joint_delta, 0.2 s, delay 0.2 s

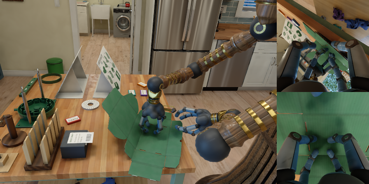R joints 48 44 -92 104 45 -100 20, 580 -136 17, -2 -2 -100, 83 55 -3, 55, tips 0 -41 176, 35 0 175, 0 33 174, -35 0 175. L joints 12 52 -133 118 -25 -96 107, 418 -158 56, 81 -37 -45, -42 17 -89, 77, tips 0 52 180, 44 0 179, 0 -45 179, -45 0 179. Torso joints 392. Base. Camera 663 790 748, 0 -88 -48, -100 -3 5

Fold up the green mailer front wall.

R517488482493483532488510t500499502i507500503m500509504r493500503 L495499502496495489492482t500483496i501500500m500499501r500500500 T499 B500500500
